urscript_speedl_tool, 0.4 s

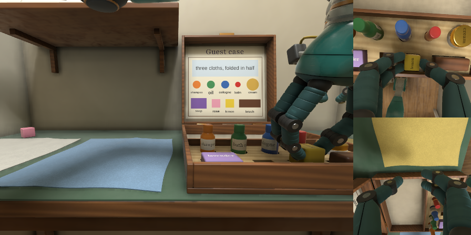R 359 -10 332, 1 100 1, 1 1 -100, 32, tips 0 -25 146, 12 24 147, -12 24 147. L 186 62 198, 0 95 31, 100 0 -1, 23, tips 0 20 145, 12 -20 146, -12 -20 147. Base. Head 0 7. Camera 118, 0 12 99, 100 0 0

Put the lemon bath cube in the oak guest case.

speedl(in_tool([0.000, 0.000, 0.000, 0.00, 0.00, 0.00]), a=5) # right
rq_move(192) # right
set_thumb([0.000, 0.000, 0.000]) # right
set_index([0.000, 0.000, 0.000]) # right
set_middle([0.000, 0.000, 0.000]) # right
speedl(in_tool([-0.004, 0.000, 0.012, 0.00, 0.00, 0.00]), a=5) # left
rq_move(237) # left
set_thumb([0.000, 0.000, 0.000]) # left
set_index([0.000, 0.000, 0.000]) # left
set_middle([0.000, 0.000, 0.000]) # left
set_base([0.000, 0.000, 0.000])
set_head([0.00, 0.00])
